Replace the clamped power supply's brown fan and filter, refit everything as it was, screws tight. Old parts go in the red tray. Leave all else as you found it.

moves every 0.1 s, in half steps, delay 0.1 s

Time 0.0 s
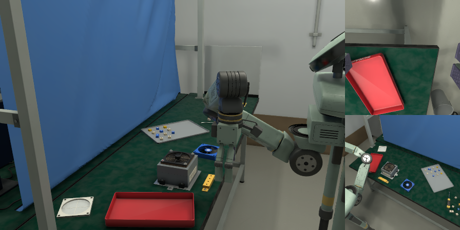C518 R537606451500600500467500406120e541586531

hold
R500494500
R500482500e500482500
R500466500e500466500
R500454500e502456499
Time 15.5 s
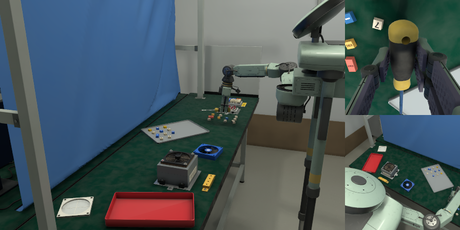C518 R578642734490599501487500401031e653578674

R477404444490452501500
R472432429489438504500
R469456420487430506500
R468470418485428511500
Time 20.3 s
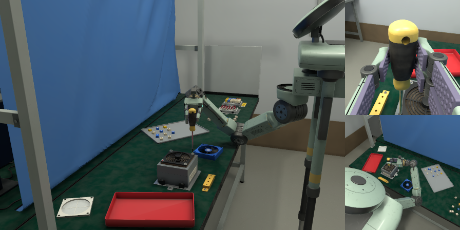C518 R519610575490517402400499510032e589661653

R499502503500500500500
hold
R497500503500500500500
hold
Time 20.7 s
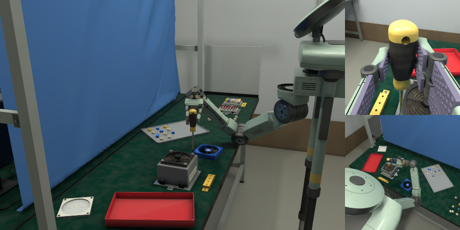C518 R520610575490517402401499510032e589661653

hold
R495504504
Re503494508
R497502503e507488515
hold
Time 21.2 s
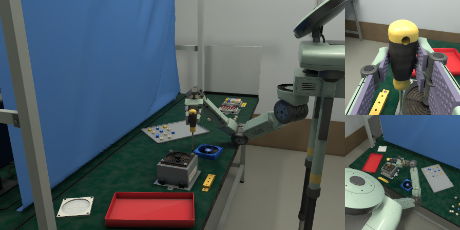C518 R519611575490517402401499510032e589661654

hold
R499500503e511482520
hold
hold
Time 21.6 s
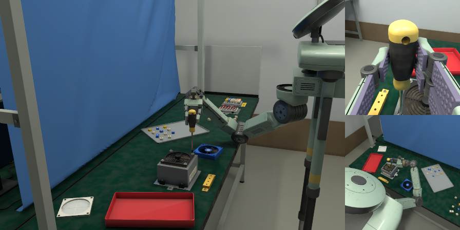C518 R519611575490517402401499510032e591659656

hold
R500502500506500498500
R500502500514500497500
R500502500524500496500
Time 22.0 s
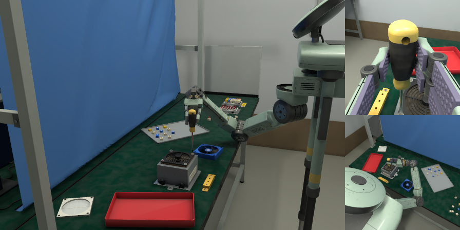C518 R519611575490521403400500510032e590656658

R500500500535500497500
R500498500539500496500
R499498498537500496500
R499498498537500496500
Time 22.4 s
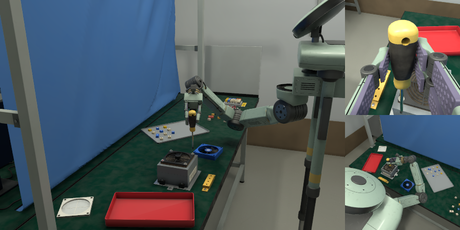C518 R519611575491546412400500510032e584640664

R499498498537500496500
R500498500539500497500
R501498497537500498500
R499498498537500496500
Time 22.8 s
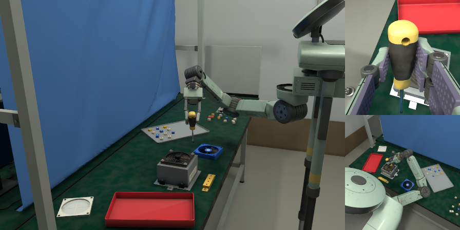C518 R519610575493569428400500509032e578622666

R499498498537500496500
R499498498537500496500
R499498498537500496500
R501498497537500496500
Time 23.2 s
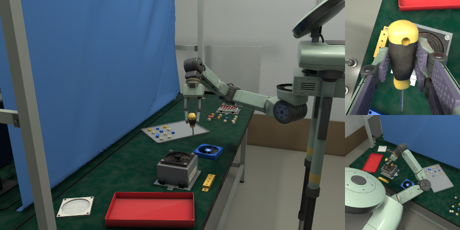C518 R519610574495586450400500509032e573605662

R501498497539500497500
R499498498539500497500e480418466
R499500496537500496500e491408465
R499500498537500496500
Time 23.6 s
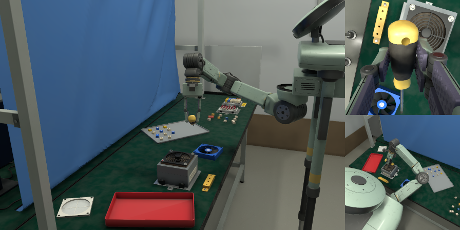C518 R519610574498597476400500509032e569587655

R501498497535500497500
R499498498531500498500
R499500498523500499500
hold
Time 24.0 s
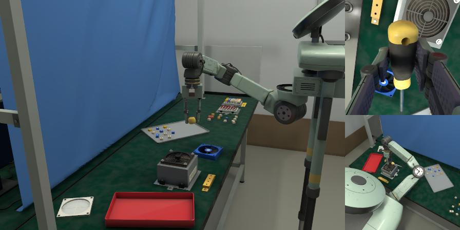C518 R519609573500600498400500509032e565576647

hold
R501500502500500500500
hold
hold
hold
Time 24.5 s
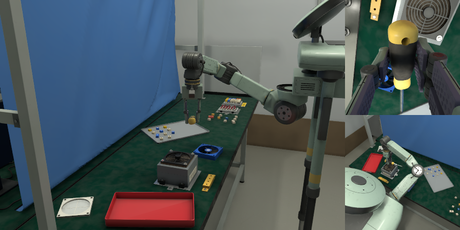C518 R519609573500600500400500509032e565576646

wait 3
R498500501492496494490
R498498501480490490500
R501498502467484484500e509532527
R501496502458480480500e513536532
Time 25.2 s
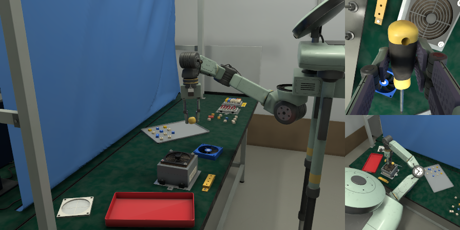C518 R519609573507599486400508502032e566580649

R500494500451478480500
R498494501448478482500
R498496501446480484500
R501494502444480485500
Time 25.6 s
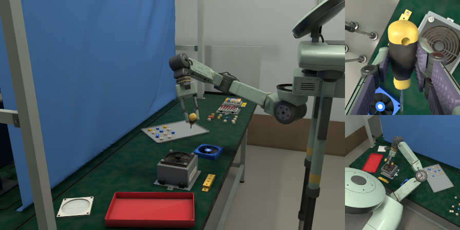C518 R519608574525585453403518481031e566596655

R501492502447482486500
R498494501446482489500
R498494501444484491500
R499494503444486491500
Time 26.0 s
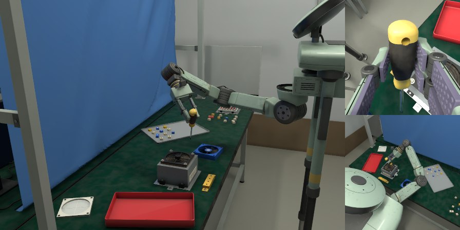C518 R518607574539557427409514462031e565615655

R499492503444490491500
R499494503447492492500
R499506503461494496500
R500516500476496497500
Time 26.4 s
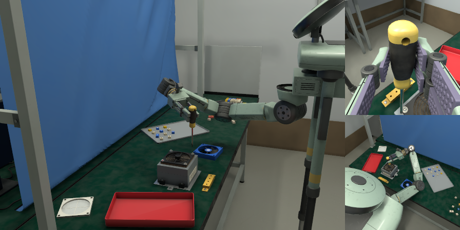C518 R518606575546525415412502453031e566632652

R501514497
R502506499498500501500
hold
hold
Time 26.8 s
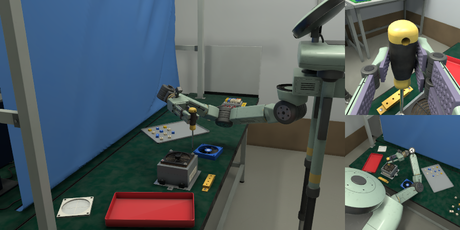C518 R518608574547521414412500452031e567635651

R500500500500500500508
R498504501
R498508501
R500510500e503500503
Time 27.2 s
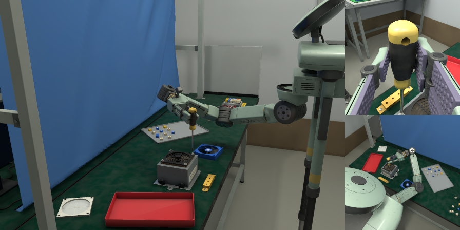C518 R518609575547521414412500452032e567636651

R500510500
R500508500
R500508500
R500508500
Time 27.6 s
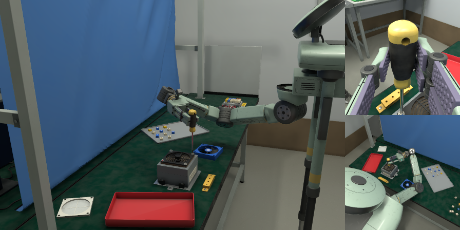C518 R518611574547521414412500452032e568636652

R500508500
R500500500
R498500501
hold
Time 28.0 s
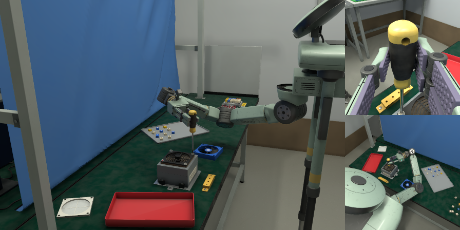C518 R518611575547520414412500452032e568637652

hold
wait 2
R499502503508500504500
R500502500513500508500
R500502500523500513500
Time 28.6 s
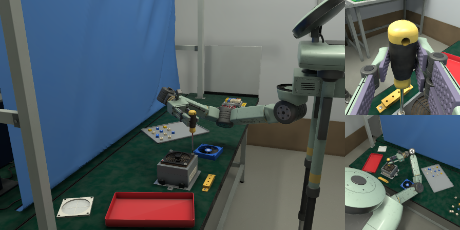C518 R518611575547524415412500452032e567634652

R499502498528500516500
R497502499532500519500
R497502499534500518500
R499500498534500520500
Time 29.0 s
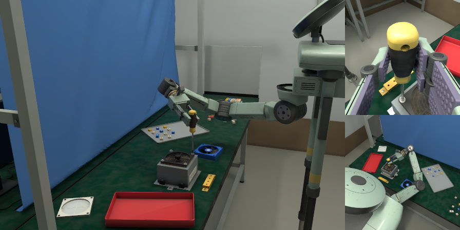C518 R518611575543546422412501452032e565623654

R499500498532500521500
R499500498532500521500
R499500498532502519500e503428509
R499500498532500519500e507418508
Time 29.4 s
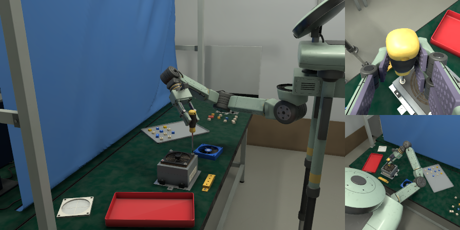C518 R518610574536568436412501452032e564610655

R499500498532500521500
R499500498532500519500e508426499
R499500498532500519500e515416499
R499500498532500521500
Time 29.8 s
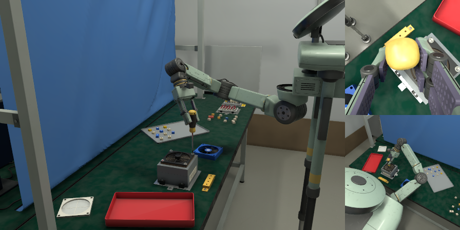C518 R519610574526586455412502452032e566593654

R499500498530500522500
R499500498530500520500
R499498498532500519500
R501498496532500519500
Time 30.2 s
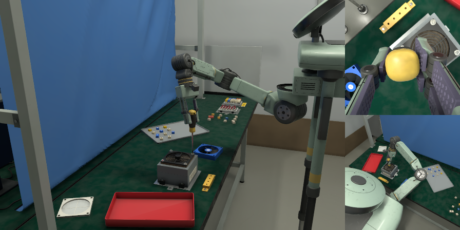C518 R519610574514596477412501452032e566581651

R501500496532500519500
R499500498527500516500
R500500500519500513500
hold
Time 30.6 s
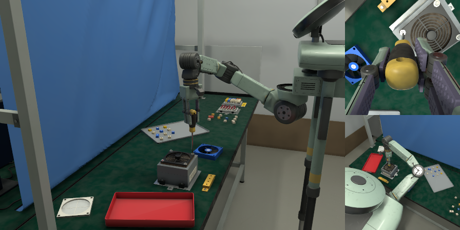C518 R519610573502600498412501452032e566573646

hold
hold
R500502500501500502490
R502504499501492502500
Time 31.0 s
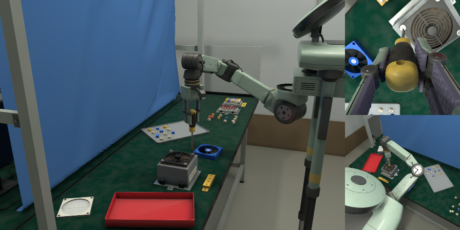C518 R519610573501600500412501452031e567572646

R501504502499458503500
R499504503498422501500
R498504501500404500500e485530501
R498502501501398502500e498506501
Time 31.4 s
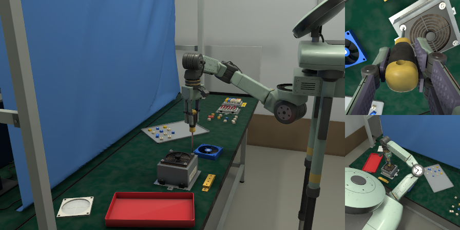C518 R519610573500600500436500423031e564577646

R498502501501398502500e501504502
R496502501498398501500e503498501
R496502501500398500500e500500500
R498500501501402502500
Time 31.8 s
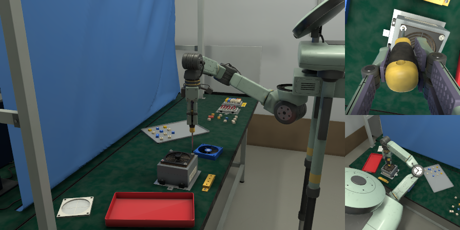C518 R519610574501600499506499400030e564577646

R498500501501402502500e496508499
R498502501501406502500e500498500
R498500501501440502500
hold
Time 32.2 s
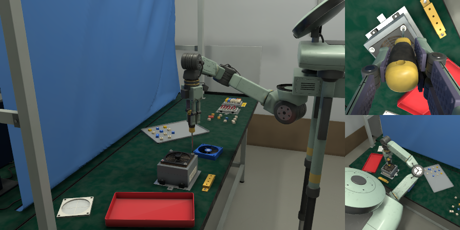C518 R519610574501600499568499426030e564579646

hold
hold
R500494500
R498488501503506501500
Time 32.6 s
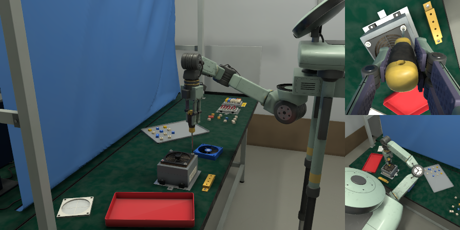C518 R519610574501600499571499429030e564578646

R500486500501534502500
R502488499500566500500
R502494499500592500500e521460499
R499498498500610500500
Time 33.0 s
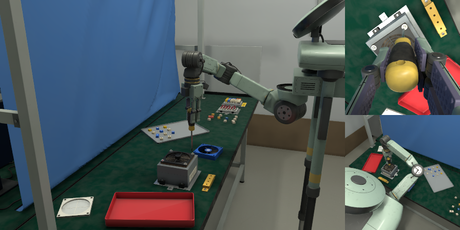C518 R519608574500600500543500410030e566572646

R500498500500616500500
R500498500498618501500e513482500
R502500499498614501500e503500501
R502500499500614500500e500500500
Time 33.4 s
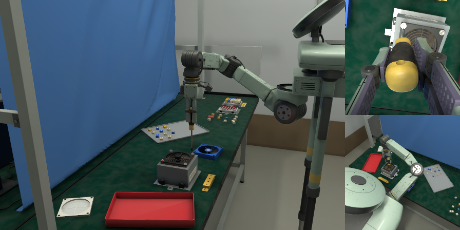C518 R519608573500600500461500408030e569568645

R502500499500616500500e497500499
R501500497500616500500e502496499
R500500500500616500500e500502500
R500498500500618500500e502498499
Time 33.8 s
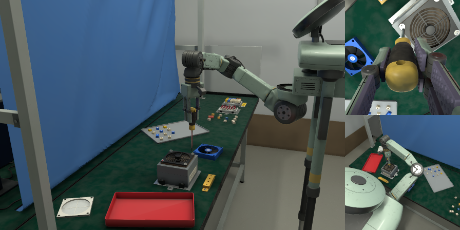C518 R519608573500600500405500470030e569567645

R499498498500616500500e500498500
R500500500500616500500e500500500
R502500499500618500500e501502502
R502500499500616500500e499506503
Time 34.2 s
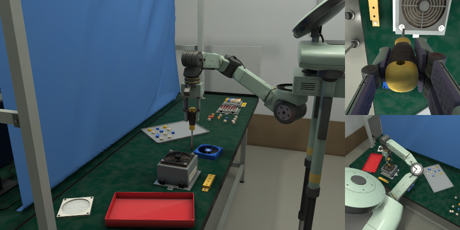C518 R519608573500600500415500553030e569567645

R502498499500616500500e498504501
R499500498500616500500e502498499
R499500498500618500500e500500500
R500500500500616500500e503496501
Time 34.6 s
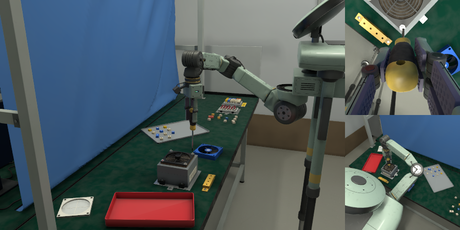C518 R519608573500600500485500599030e569567645

R500504500500600500500e499504503
R502508499500582500500e499506503
R502506499500548500500e501502502
R500502500
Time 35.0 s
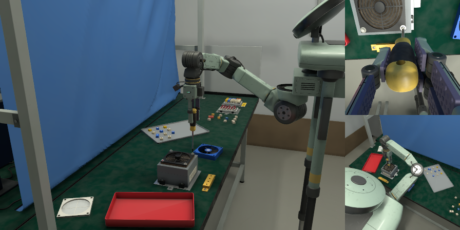C518 R519609573500600500551500586030e569568646

hold
R500500500500500500500
hold
R500500500
R500504500
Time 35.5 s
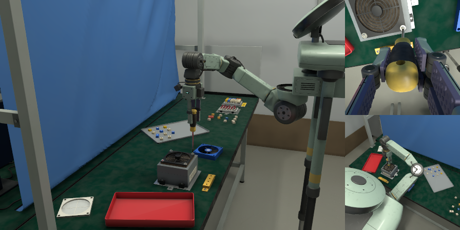C518 R519609573500600500553500585030e569568646

R499508498
R499510498
R500508500500492500500
R500506500500456500500
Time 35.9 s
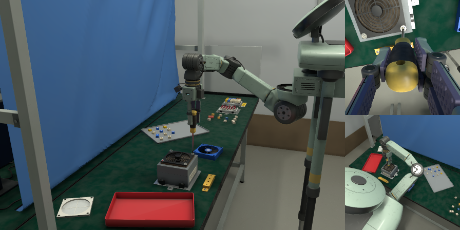C518 R519610573500600500551500586030e569568646

R502504499500416500500
R502504499500394500500
R503504501500388500500
R501504502500386500500e488526502
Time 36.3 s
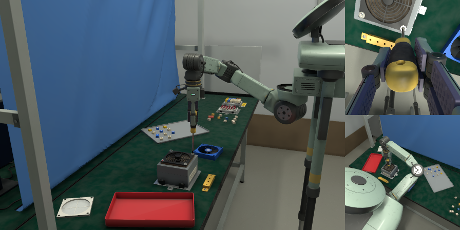C518 R520611572500600500484500599030e565575646

R501504502500390500500e494516502
R501504502500392500500e498504501
R501504502500390500500e500500500
R501504502500388500500e503498501
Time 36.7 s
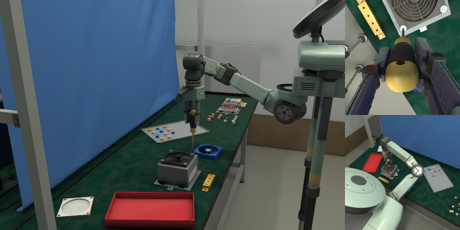C518 R520610573500600500417500556030e565577646

R501504502500390500500e500502500
R501504502500390500500e501500502
R499504503500390500500e498502501
R499504503500388500500e501500502
